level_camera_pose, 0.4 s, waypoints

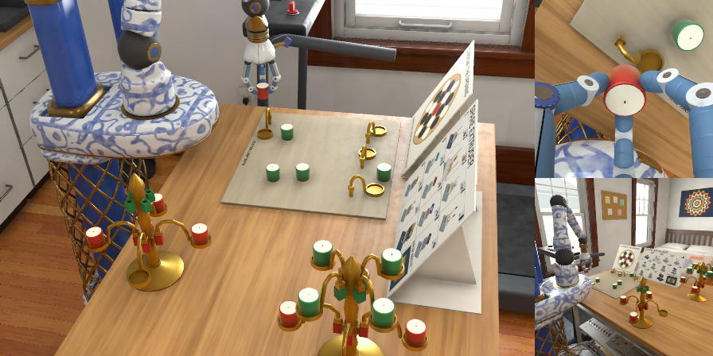R -72 908 1720, 1 100 0, -5 0 -100, 32, tips 0 -23 147, 21 12 147, -21 12 146. Base. Camera 1050, -4 58 81, 100 6 0
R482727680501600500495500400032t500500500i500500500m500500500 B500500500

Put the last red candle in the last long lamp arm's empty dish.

R477723650500600500480500402017t500510496i488493495m511494495 B499500500
